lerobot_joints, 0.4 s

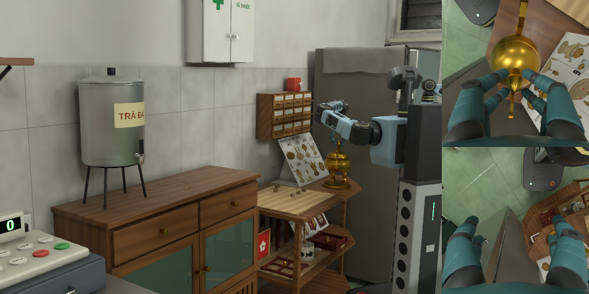R joints 46 103 7 137 139 -115 -36, 218 -301 371, 0 0 -100, 0 100 0, 112, tips 19 -66 131, 19 66 131, -19 66 131, -19 -66 131. L joints 105 11 -95 66 -76 94 112, 531 22 253, 0 0 -100, 55 83 0, 20, tips 18 18 131, 19 -19 131, -19 -18 131, -19 18 131. Torso joints 609. Base. Camera -1698 1624 676, 92 -36 -17, -37 -93 0
{"right_j1.pos": 45.9, "right_j2.pos": 102.9, "right_j3.pos": 6.6, "right_j4.pos": 136.8, "right_j5.pos": 139.1, "right_j6.pos": -115.3, "right_j7.pos": -36.4, "right_grip.pos": 100, "right_thumb_x.pos": 18.6, "right_thumb_y.pos": -65.9, "right_thumb_z.pos": 131.1, "right_index_x.pos": 18.6, "right_index_y.pos": 65.8, "right_index_z.pos": 131.2, "right_middle_x.pos": -18.6, "right_middle_y.pos": 65.8, "right_middle_z.pos": 131.2, "right_ring_x.pos": -18.6, "right_ring_y.pos": -65.8, "right_ring_z.pos": 131.2, "left_j1.pos": 104.9, "left_j2.pos": 10.6, "left_j3.pos": -94.7, "left_j4.pos": 66.3, "left_j5.pos": -75.7, "left_j6.pos": 93.9, "left_j7.pos": 112.1, "left_grip.pos": 18, "left_thumb_x.pos": 18.5, "left_thumb_y.pos": 18.0, "left_thumb_z.pos": 131.2, "left_index_x.pos": 18.6, "left_index_y.pos": -18.5, "left_index_z.pos": 131.0, "left_middle_x.pos": -18.6, "left_middle_y.pos": -18.1, "left_middle_z.pos": 131.3, "left_ring_x.pos": -18.6, "left_ring_y.pos": 18.2, "left_ring_z.pos": 130.8, "t1.pos": 609.1, "forward.pos": 0.0, "left.pos": 0.0, "turn_left.pos": 0.0}

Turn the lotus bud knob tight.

{"right_j1.pos": 45.9, "right_j2.pos": 102.9, "right_j3.pos": 6.6, "right_j4.pos": 136.8, "right_j5.pos": 139.1, "right_j6.pos": -115.3, "right_j7.pos": -36.4, "right_grip.pos": 100, "right_thumb_x.pos": 18.6, "right_thumb_y.pos": -65.8, "right_thumb_z.pos": 131.2, "right_index_x.pos": 18.6, "right_index_y.pos": 65.7, "right_index_z.pos": 131.2, "right_middle_x.pos": -18.6, "right_middle_y.pos": 65.7, "right_middle_z.pos": 131.2, "right_ring_x.pos": -18.6, "right_ring_y.pos": -65.7, "right_ring_z.pos": 131.2, "left_j1.pos": 106.5, "left_j2.pos": 10.8, "left_j3.pos": -97.3, "left_j4.pos": 66.7, "left_j5.pos": -73.1, "left_j6.pos": 92.1, "left_j7.pos": 163.9, "left_grip.pos": 6, "left_thumb_x.pos": 18.5, "left_thumb_y.pos": 10.5, "left_thumb_z.pos": 131.2, "left_index_x.pos": 18.6, "left_index_y.pos": -11.4, "left_index_z.pos": 131.0, "left_middle_x.pos": -18.6, "left_middle_y.pos": -10.3, "left_middle_z.pos": 131.3, "left_ring_x.pos": -18.6, "left_ring_y.pos": 12.7, "left_ring_z.pos": 130.8, "t1.pos": 609.1, "forward.pos": 0.0, "left.pos": 0.0, "turn_left.pos": 0.0}
